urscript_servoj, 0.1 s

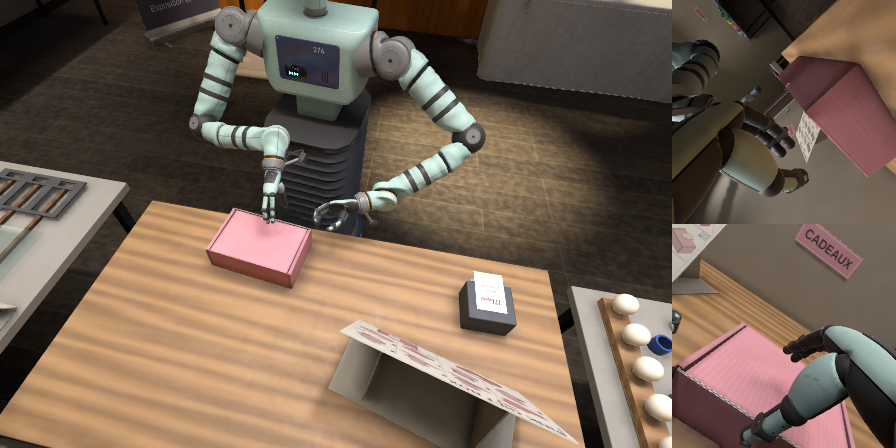R joints 38 22 -61 115 22 -99 113, 427 26 914, 27 25 -93, 96 -2 28, 81, tips 13 -9 103, 18 88 105, 3 89 106. L joints 21 64 -62 110 43 26 -95, 426 163 901, 95 -28 -9, 29 96 0, 24, tips 12 -21 104, 18 -57 105, 3 -58 105. Torso joints 301. Base. Camera 1020 353 1689, -60 -16 -78, -29 96 4
servoj([0.6687, 0.3756, -1.0714, 2.0081, 0.3846, -1.7356, 1.9678]) # right
rq_move(0) # right
set_thumb([0.013, -0.009, 0.103]) # right
set_index([0.018, 0.088, 0.105]) # right
set_middle([0.003, 0.089, 0.106]) # right
servoj([0.3739, 1.1112, -1.0758, 1.9154, 0.7454, 0.4561, -1.6641]) # left
rq_move(178) # left
set_thumb([0.012, -0.021, 0.104]) # left
set_index([0.018, -0.057, 0.105]) # left
set_middle([0.003, -0.058, 0.105]) # left
set_torso([0.301])
set_base([0.000, 0.000, 0.0000])

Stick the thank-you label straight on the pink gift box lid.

servoj([0.6673, 0.3745, -1.0724, 2.0098, 0.3829, -1.7381, 1.9689]) # right
set_thumb([0.013, -0.009, 0.104]) # right
set_index([0.018, 0.088, 0.104]) # right
servoj([0.1255, 1.0866, -0.8054, 1.9685, 0.9463, 0.3547, -1.8172]) # left
set_thumb([0.013, -0.021, 0.104]) # left
set_index([0.018, -0.058, 0.105]) # left
set_middle([0.003, -0.057, 0.105]) # left
